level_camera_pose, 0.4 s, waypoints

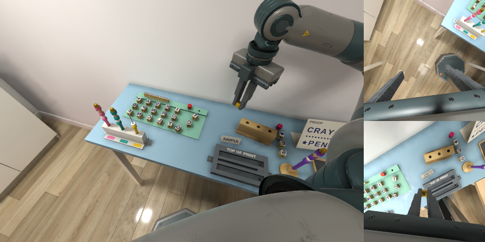R 200 385 367, 0 100 -1, 59 -1 -81, 16. L -556 262 115, 0 100 0, 94 0 35, 128. Base. Camera 651, 0 80 60, 100 0 0
R550596342500600499559499419016 L361565279500600500594500535128 B500500500

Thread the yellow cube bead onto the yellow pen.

R513596344500600500578500438010
